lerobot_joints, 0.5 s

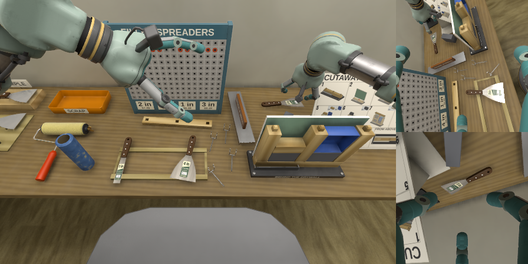R joints 81 45 -84 77 83 -86 30, 680 -381 225, 45 -20 -87, 79 55 27, 75, tips 0 -45 146, 39 23 146, -39 23 146. L joints 78 41 -49 128 -114 90 -111, 424 38 440, 22 -71 -67, -97 -20 -10, 142, tips 0 82 147, 71 -41 147, -71 -41 147. Torso joints 462. Base. Head 0 52. Camera 103 -1 691, 62 0 -79, 0 -100 0
{"right_j1.pos": 81.0, "right_j2.pos": 45.0, "right_j3.pos": -84.3, "right_j4.pos": 77.0, "right_j5.pos": 83.3, "right_j6.pos": -85.6, "right_j7.pos": 29.6, "right_grip.pos": 53, "right_thumb_x.pos": 0.0, "right_thumb_y.pos": -45.3, "right_thumb_z.pos": 146.2, "right_index_x.pos": 39.1, "right_index_y.pos": 22.8, "right_index_z.pos": 146.3, "right_middle_x.pos": -39.2, "right_middle_y.pos": 22.9, "right_middle_z.pos": 146.1, "left_j1.pos": 78.1, "left_j2.pos": 40.6, "left_j3.pos": -48.5, "left_j4.pos": 128.1, "left_j5.pos": -113.6, "left_j6.pos": 89.5, "left_j7.pos": -110.9, "left_grip.pos": 100, "left_thumb_x.pos": 0.0, "left_thumb_y.pos": 82.0, "left_thumb_z.pos": 146.6, "left_index_x.pos": 71.1, "left_index_y.pos": -41.0, "left_index_z.pos": 146.5, "left_middle_x.pos": -71.1, "left_middle_y.pos": -41.0, "left_middle_z.pos": 146.5, "t1.pos": 462.3, "forward.pos": 0.0, "left.pos": 0.0, "turn_left.pos": 0.0, "pan.pos": 0.0, "tilt.pos": 51.5}

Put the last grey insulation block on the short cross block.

{"right_j1.pos": 77.2, "right_j2.pos": 35.5, "right_j3.pos": -87.9, "right_j4.pos": 59.3, "right_j5.pos": 90.2, "right_j6.pos": -86.2, "right_j7.pos": 4.4, "right_grip.pos": 53, "right_thumb_x.pos": 0.0, "right_thumb_y.pos": -45.4, "right_thumb_z.pos": 146.1, "right_index_x.pos": 39.3, "right_index_y.pos": 22.9, "right_index_z.pos": 146.3, "right_middle_x.pos": -39.4, "right_middle_y.pos": 23.1, "right_middle_z.pos": 146.1, "left_j1.pos": 78.2, "left_j2.pos": 40.6, "left_j3.pos": -48.4, "left_j4.pos": 128.1, "left_j5.pos": -113.6, "left_j6.pos": 89.5, "left_j7.pos": -110.8, "left_grip.pos": 100, "left_thumb_x.pos": 0.0, "left_thumb_y.pos": 82.0, "left_thumb_z.pos": 146.6, "left_index_x.pos": 71.1, "left_index_y.pos": -41.0, "left_index_z.pos": 146.5, "left_middle_x.pos": -71.1, "left_middle_y.pos": -41.1, "left_middle_z.pos": 146.5, "t1.pos": 462.0, "forward.pos": 0.0, "left.pos": 0.1, "turn_left.pos": 0.0, "pan.pos": -0.1, "tilt.pos": 51.5}
